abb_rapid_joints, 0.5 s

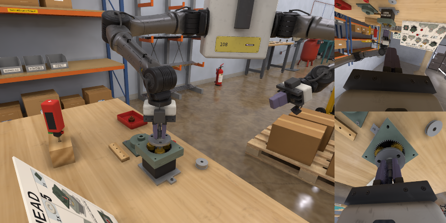R joints 86 55 -109 95 86 -68 40, 525 -348 149, 0 0 -100, -3 100 0, 13. L joints 84 45 -114 121 22 -6 51, 442 39 230, 23 -88 -43, 97 25 0, 0. Torso joints 475. Base. Camera 1073 -327 467, -91 0 -41, -1 100 2
T_ROB_R: MoveAbsJ [86.3,54.9,-109.4,94.9,85.7,-67.7,39.7], vmax, fine, tool0;
T_ROB_R: g_MoveTo 13.5;
T_ROB_L: MoveAbsJ [84.4,45.1,-114.0,120.7,22.0,-5.7,51.1], vmax, fine, tool0;
T_ROB_L: g_MoveTo 0.0;
Set_torso [475.1];
Set_base [0.0,0.0,0.0];

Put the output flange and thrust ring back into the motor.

T_ROB_R: MoveAbsJ [85.5,54.4,-109.4,94.0,85.7,-67.4,39.2], vmax, fine, tool0;
T_ROB_R: g_MoveTo 0.0;
T_ROB_L: g_MoveTo 0.2;
Set_base [0.1,0.1,0.0];
